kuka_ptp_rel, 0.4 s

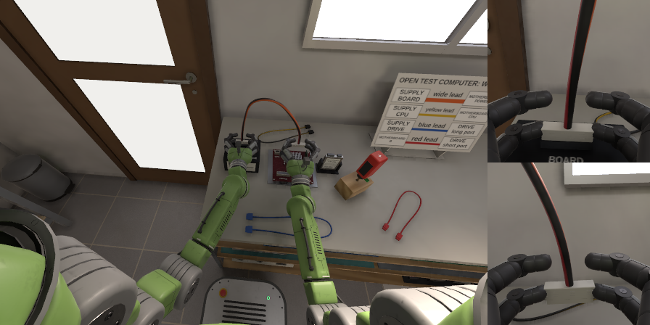R joints -8 -4 -6 103 44 12 39, 624 -156 1022, 98 0 18, 0 -100 0, 31, tips 18 -23 130, 18 23 130, -18 32 132, -18 -31 131. L joints -22 -8 24 77 102 27 -24, 669 65 975, 100 1 -9, 1 -100 2, 31, tips 18 23 131, 18 -24 130, -18 -32 132, -18 31 131. Torso joints 750. Base. Camera 101 7 1587, 58 5 -81, 9 -100 0

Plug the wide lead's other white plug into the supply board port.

L: GRIP(31.0)
